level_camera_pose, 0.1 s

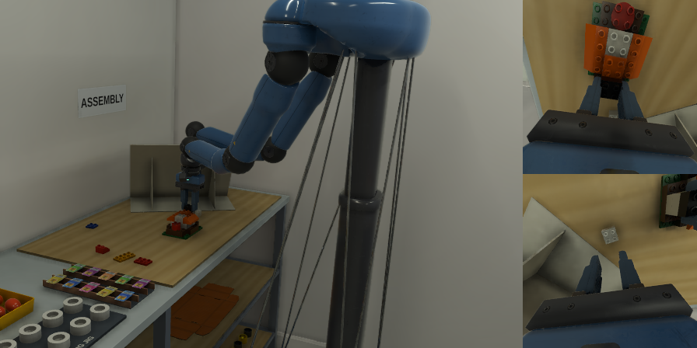R -231 568 1958, 0 100 0, -37 0 -93, 32. L -227 599 1811, 0 100 0, -94 0 35, 30. Base. Camera 690, 1 25 97, 100 -6 0
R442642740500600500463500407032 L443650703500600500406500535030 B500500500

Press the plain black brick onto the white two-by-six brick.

L443650703500600500406500535045
